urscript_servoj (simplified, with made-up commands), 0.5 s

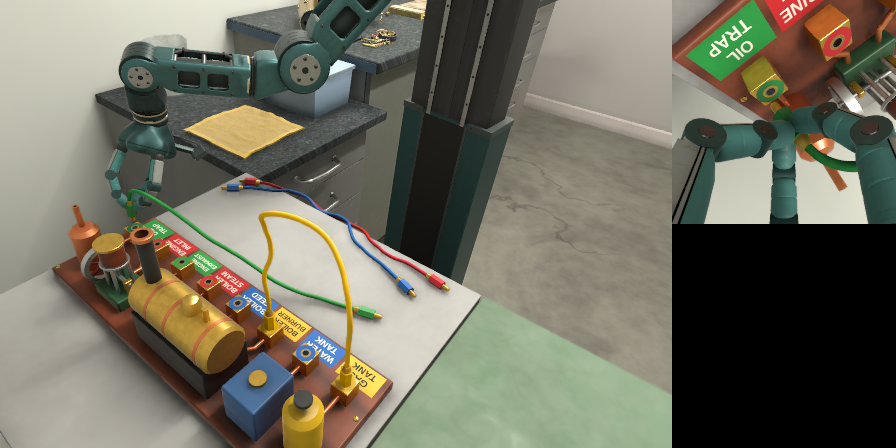R joints 33 34 63 -8 -93 -65, 559 -252 95, 53 21 -82, 68 48 56, 2, tips 0 0 143, 12 7 150, -12 7 150. Torso joints 833. Base. Camera 806 468 581, -59 -53 -61, -69 72 5
servoj([0.5820, 0.5965, 1.0929, -0.1399, -1.6319, -1.1307])
rq_move(251)
set_thumb([0.000, 0.000, 0.143])
set_index([0.012, 0.007, 0.150])
set_middle([-0.012, 0.007, 0.150])
set_torso([0.833])
set_base([0.000, 0.000, 0.0000])

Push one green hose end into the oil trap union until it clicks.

servoj([0.6270, 0.6422, 0.9741, -0.0161, -1.6359, -1.0649])
rq_move(224)
set_thumb([0.000, -0.002, 0.144])
set_index([-0.024, -0.008, 0.119])
set_middle([0.024, -0.008, 0.118])
set_base([0.000, 0.000, -0.0003])
